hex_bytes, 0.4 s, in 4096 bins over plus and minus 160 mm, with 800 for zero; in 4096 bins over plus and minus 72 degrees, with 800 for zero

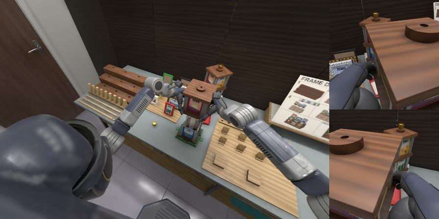R 207 507 434, -50 82 27, 49 1 87, 96, tips 15 -20 118, 21 116 118, 4 115 120, -13 113 118, -29 110 98. L 124 510 481, 49 82 -30, -51 -1 -86, 96, tips 15 20 118, 20 -116 117, 3 -115 120, -12 -113 118, -28 -108 99. Base. Head 30 48. Camera 779, 0 75 66, 100 0 0

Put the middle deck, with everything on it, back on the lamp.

7F48028058008008000008008008008008008008008008008008008008008008007F57FE80D800800800014800800800800800800800800800800800800800800800800800800800800
